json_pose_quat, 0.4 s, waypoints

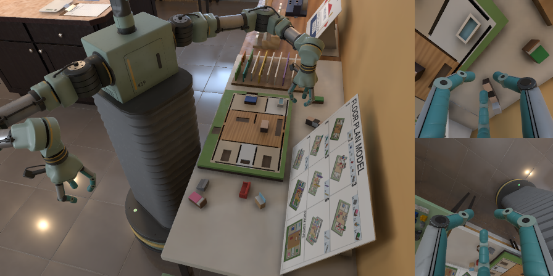R 278 -430 210, 0 0 -100, -51 86 0, 43, tips 0 -30 147, 26 15 147, -26 15 147. L 474 482 99, -1 0 -100, -20 98 0, 38, tips 0 28 147, 23 -13 146, -23 -14 147. Base. Camera 965 -498 928, -54 47 -70, 71 70 -8
{"right": {"position": [0.278, -0.430, 0.210], "rotation": [0.002, -0.263, 0.965, 0.002], "gripper": 0.043, "thumb": [0.000, -0.030, 0.147], "index": [0.026, 0.015, 0.147], "middle": [-0.026, 0.015, 0.147]}, "left": {"position": [0.474, 0.482, 0.099], "rotation": [0.004, 0.099, -0.995, 0.002], "gripper": 0.038, "thumb": [0.000, 0.028, 0.147], "index": [0.023, -0.013, 0.146], "middle": [-0.023, -0.014, 0.147]}, "base": [0.000, 0.000, 0.000]}

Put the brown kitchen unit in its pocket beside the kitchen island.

{"right": {"position": [0.278, -0.431, 0.210], "gripper": 0.044}, "left": {"position": [0.576, 0.466, 0.082], "rotation": [0.002, 0.037, -0.999, -0.002], "gripper": 0.039, "index": [0.024, -0.013, 0.147]}}
